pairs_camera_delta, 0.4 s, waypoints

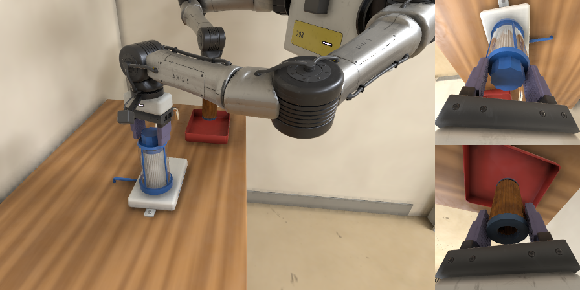R -27 -189 992, -4 84 54, -38 -51 77, 53. L -155 -24 668, -4 84 54, -92 -24 31, 58. Base. Camera 529, 4 -84 -54

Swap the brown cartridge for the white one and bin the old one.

R: position x=+0 y=+0 z=+0 grip=-10 | L: position x=+0 y=-1 z=-1 rotation rx=+1.4 ry=-30.8 rz=-19.7 grip=-40 | base forward=-1 left=+0 turn_left=+0.0
